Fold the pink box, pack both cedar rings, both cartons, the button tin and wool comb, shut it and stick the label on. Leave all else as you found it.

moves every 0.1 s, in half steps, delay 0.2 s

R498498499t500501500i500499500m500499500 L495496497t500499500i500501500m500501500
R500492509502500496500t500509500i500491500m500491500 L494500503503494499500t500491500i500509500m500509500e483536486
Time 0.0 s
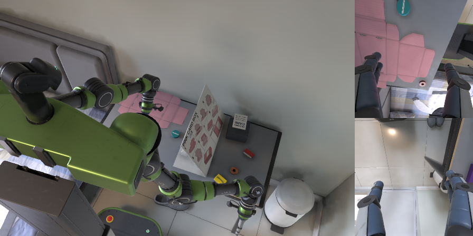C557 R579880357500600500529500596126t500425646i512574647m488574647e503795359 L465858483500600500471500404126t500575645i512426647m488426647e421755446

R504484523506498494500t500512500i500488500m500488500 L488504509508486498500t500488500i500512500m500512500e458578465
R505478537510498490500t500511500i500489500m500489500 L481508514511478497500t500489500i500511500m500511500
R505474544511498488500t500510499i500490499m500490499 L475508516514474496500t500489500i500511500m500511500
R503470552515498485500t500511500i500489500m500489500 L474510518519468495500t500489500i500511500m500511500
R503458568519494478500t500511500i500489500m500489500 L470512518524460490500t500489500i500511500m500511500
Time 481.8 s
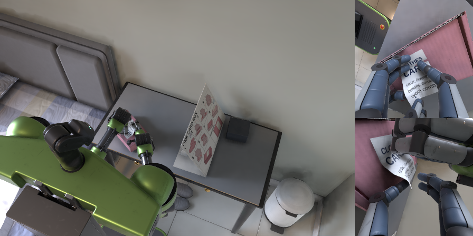C557 R446879485464535587473407526016t500482645i512516647m488516646e479840356 L429886482494600494493505600013t500515645i512485647m488485647e391841394

Lt500505502
Rt500499500 L499526493
Lt500506502m500501500
L499528493t500507503
hold
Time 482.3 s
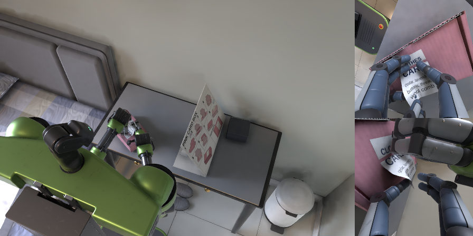C557 R446879484464535587473407526016t500483645i512516647m488516646e479840357 L429886482494600495493504600011t500513644i512485647m488484646e391841394

Lt500508504
Lm500501501
Lt500509504
hold
Rt500500501 Lt500510504
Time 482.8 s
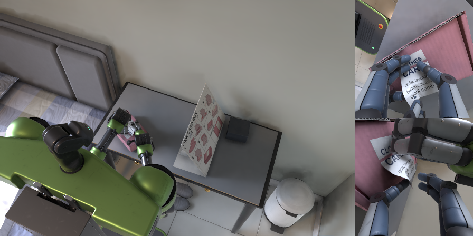C557 R446878484464535587473407526016t500482645i512516647m488516646e479840357 L429886482494600496493504600012t500514644i512485647m488484646e391841393

Lm500501501
Lt500511504
Lm500501501
Lt500511505
R504500502 Lt500511505
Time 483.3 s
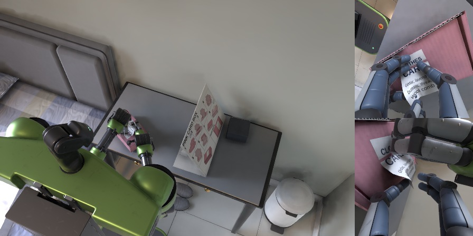C557 R446878484464535587473407526017t500482646i512516647m488516646e479840357 L429886482494600496493504600012t500514644i512485647m488485646e391841393

R509500505t500500499 Lt500512505
R513500505
R518498505
R519496506t500502499 Lt500513504
R521496507
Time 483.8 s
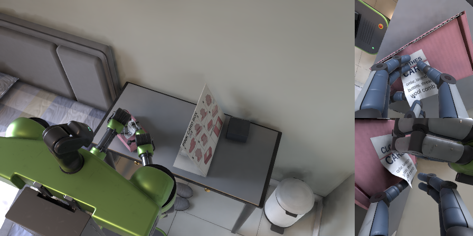C557 R447878484464535587473407526018t500481646i512516647m488516646e480840357 L429886482494600496493504600012t500514645i512485647m488485647e391841393

R519496506t500505498 Lt500514505
Rt500505498
Rt500506498 Lt500514505
Rt500506498 Lm500499500
Rt500506498
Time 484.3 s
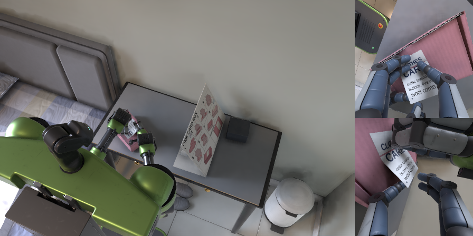C557 R449879485464535586474407526019t500479646i512516647m488516646e480840357 L430886482495600496493504600012t500515645i512485647m488486647e391841393

Rt500506498 Lt500515504
hold
Rt500505499
R511498504 Lm500499500
R516498504 Lt500515505
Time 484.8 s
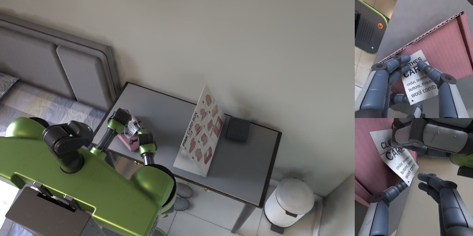C557 R449878485464535587474407526016t500482645i512516647m488516646e480840357 L430886482494600496493503600012t500515645i512485647m488486647e391841393

R522498505
R527496506 Lt500516505m500499500
R531494506
R531494506
hold
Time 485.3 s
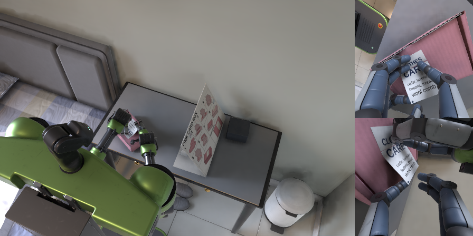C557 R451879485464535586473407526016t500482646i512516647m488516646e481840357 L430886482495600496493503600013t500516645i512485647m488485647e391841393

R519496503
R515494502t500505497 Lt500513504
hold
Rt500504498 Lt500512504
R502500501500500500500t500498501
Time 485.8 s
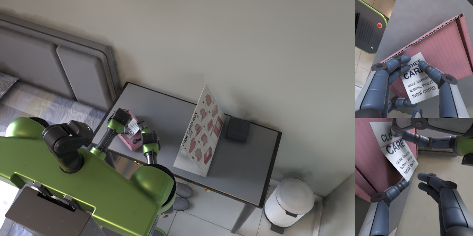C557 R454878486464535586474407526017t500482646i512516647m488516646e481840357 L430886482495600497493503600016t500518646i512485647m488485647e391841393

Rt500496502 Lt500511503
R507496495 L497522494492496502500t500520502i500491500m500492500
R525488480 L500506496491490504500t500523501i500490500m500490500
R536476463 L504494497490482506500t500524501
R536460451 L508488502492476507500t500523502
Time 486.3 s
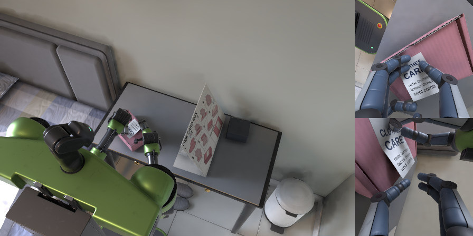C557 R456877486464534587474407526015t500483645i512516647m488516646e481840357 L430886482494600497493503600018t500519646i512484647m488483647e391841393

R526450444 L513486501493472508500t500515501
R517442441 L516484500493470508500t500504500
R509440439 L516484500495468509500t500492500
R502440439 L516486500495468509500t500486499
R497442439 L516488500495468509500t500486499
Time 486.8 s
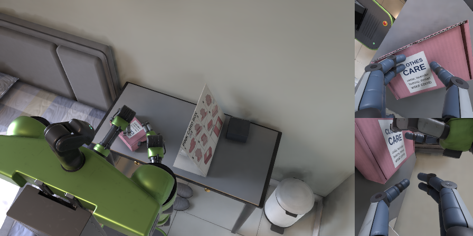C557 R461871478464535587474407526016t500483646i512516647m488516646e483842347 L431884482491599491479507598050t500543647i512475647m488475647e394840398

R494442440 L515490502495468509500
R496452450 L513492501496474507500
R498468467
hold
R498494495
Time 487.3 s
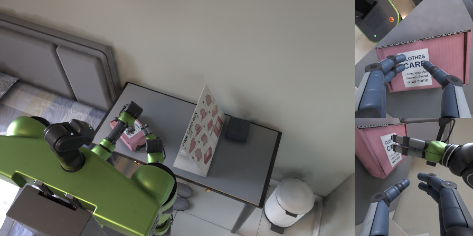C557 R462859465464535587473407526016t500483646i512516647m488516646e484843338 L435882482488598485456508590035t500527646i512475647m488475647e400837404

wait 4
R499500497 L498500499
hold
hold
R495494484 L498498483494500494500
R491490470 L498496467488500489500
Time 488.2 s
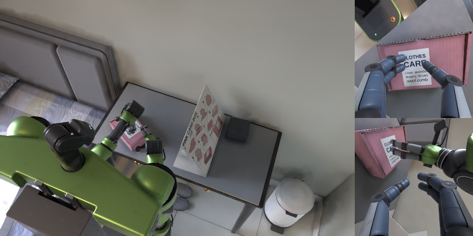C557 R461857463464535587474407526016t500483646i512516647m488516646e484843336 L435881482488598484454508588035t500527646i512475647m488475647e401837405

R489486457 L497496455483500486500
R488484452 L497500452481500485500
R488484452 L498512467
R488484452 L497522480
R487484454 L499526493
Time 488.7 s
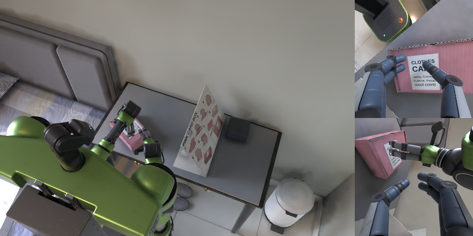C557 R460855457464535587474407526016t500483646i512516647m488516646e484842332 L435881476495597476455519587035t500527646i512475647m488475647e399838403

R487484457 L499526497498500499500
R491488467
hold
L500512496498500499500
hold
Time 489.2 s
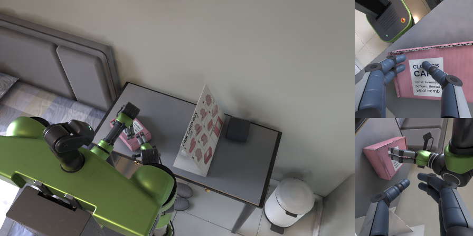C557 R458852449464535587474407526016t500483646i512516647m488516646e486842324 L435885475496597474455521587033t500525645i512475647m488475647e398838402

hold
Lt500503501
Lt500504501
hold
Lt500504502
Lt500505502
hold
Lt500505502
hold
Lt500506503
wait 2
Lt500507502
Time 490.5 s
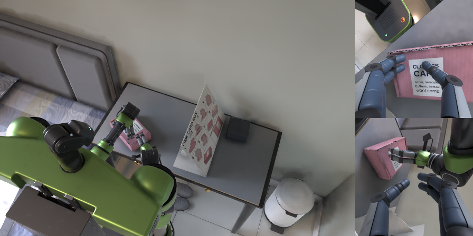C557 R458852449464535587474407526016t500483646i512516647m488516646e486842324 L435885475496597475454521587033t500525645i512475647m488475647e398838402

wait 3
L500494496t500507502
L504480497
L515476510t500507501
R498498499 L529482523t500503500
L525498521t500497499
L517516511t500495499
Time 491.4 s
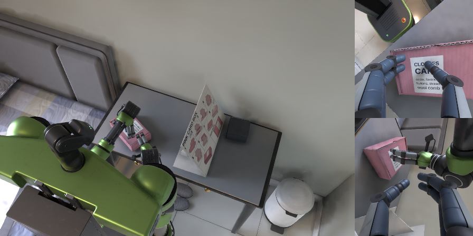C557 R458852449464535587474407526016t500483646i512516647m488516646e486842324 L436882475497596474455522586040t500532647i512475647m488475647e398838403

L507524504t500495499
L502526501
L500518500
hold
hold
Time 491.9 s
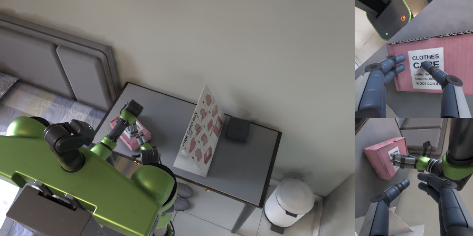C557 R457852449464535587474407526016t500483646i512516647m488516646e486842324 L439884478496596474455522586033t500525645i512475647m488475647e401836406

Lt500503501
R500500500
Lt500505502
hold
Lt500506502
hold
L501508494t500507503
L501494494
L504478497t500507503
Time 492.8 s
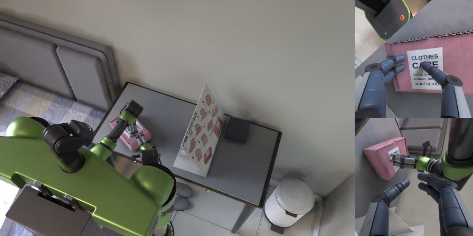C557 R457852449464535587474407526016t500483646i512516647m488516646e486842324 L439885478496597475454521587032t500524644i512475647m488475647e401836406

L514476508
L523482520
L523500517t500498499
L513516509t500496498
L505524503
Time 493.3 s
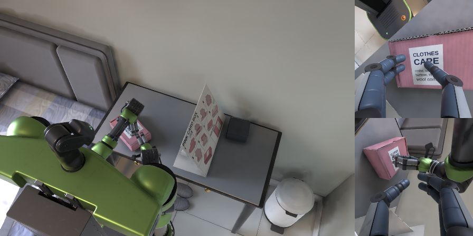C557 R458852449464535587474407526016t500483646i512516647m488516646e486842324 L441882479497596474455522586038t500531647i512475647m488475647e402836408

L501524498
L499518497
hold
hold
hold
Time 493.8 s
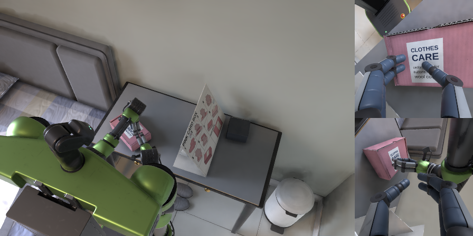C557 R457852449464535587474407526016t500483646i512516647m488516646e486842324 L442884481497597474455522586033t500525645i512475647m488475647e404835410

Lt500503502
hold
Lt500504503
Lt500505503
Lt500506503
hold
Lt500507502
hold
Lt500507502
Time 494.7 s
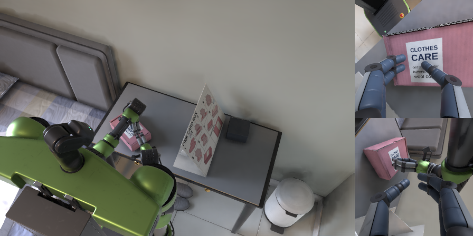C557 R457852449464535587474407526016t500483646i512516647m488516646e486842324 L442884481496597475454521587032t500524645i512475647m488475647e404835410

Lt500507502
Lt500508502
hold
L501506494
L500488496t500508502
L506478501t500508502
L519480515
L523490520t500499500
L518508512t500495499
L509520505t500494498
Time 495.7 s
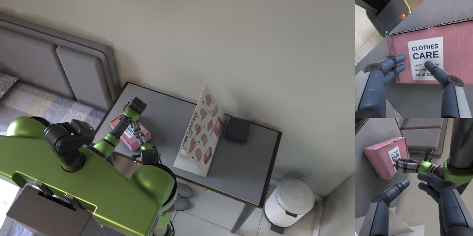C557 R458852449464535587474407526016t500483646i512516647m488516646e486842324 L444882482496596474455522586040t500532647i512475647m488475647e404834411

L503526499
L500522500
hold
hold
Lt500503502
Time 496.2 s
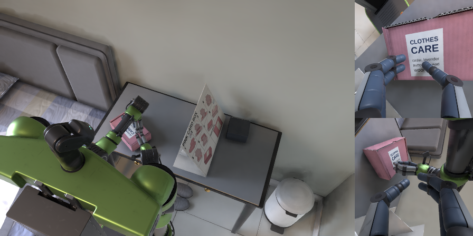C557 R457852449464534587474407526016t500483646i512516647m488516646e486842324 L446884484496596474455522586033t500525644i512475647m488475647e406833413

hold
Lt500505503
hold
Lt500506503
Lt500507503
hold
L501506494t500508503
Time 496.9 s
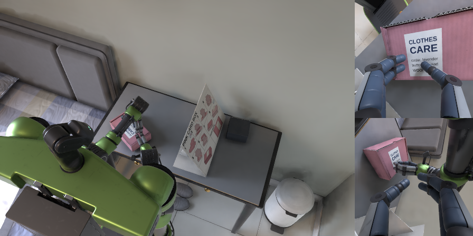C557 R457852449464535587474407526016t500483646i512516647m488516646e486842324 L446884484496597475454521587031t500523645i512475647m488475647e406833413

L501488494
L509480500t500509502
L523480517
L529490523t500502500
L521506516t500496499
L510520508t500495498
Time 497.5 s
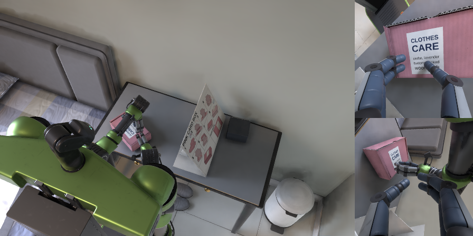C557 R458852449464535587474407526016t500483646i512516647m488516646e486842324 L447883484496596474455522586038t500530647i512475647m488475647e407832414

L502526501
L500522500t500498499
hold
Lt500501501
L501516494
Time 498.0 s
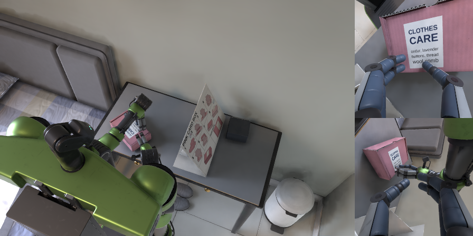C557 R457852449464534587474407526016t500483646i512516647m488516646e486842324 L450884487496597474455522586033t500525644i512475647m488475647e409830417

Lt500503502
hold
Lt500504503
Lt500505503
hold
Lt500506503
Lt500506503
